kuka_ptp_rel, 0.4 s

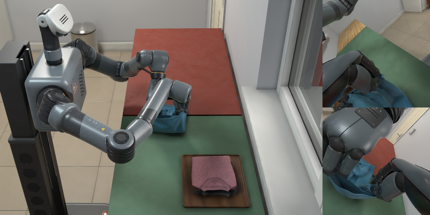R joints 66 47 -58 106 94 -56 -18, 535 49 151, 0 11 -99, 10 99 11, 0, tips 17 42 121, 24 56 125, 6 55 124, -13 50 121. L joints 32 37 -21 130 82 -98 -25, 423 56 151, 0 3 -100, 11 99 3, 0, tips 17 -44 121, 24 -57 125, 6 -56 124, -13 -51 121. Torso joints 649. Base. Camera 507 -1435 1224, -3 81 -58, 100 2 -1

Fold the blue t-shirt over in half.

R: PTP_REL {A1 0.31, A2 -0.56, A3 -0.15, A4 -0.48, A5 -0.16, A6 -0.04, A7 0.17}
L: PTP_REL {A1 -0.18, A2 0.21, A3 0.47, A4 0.06, A5 0.35, A6 -0.18, A7 -0.20}
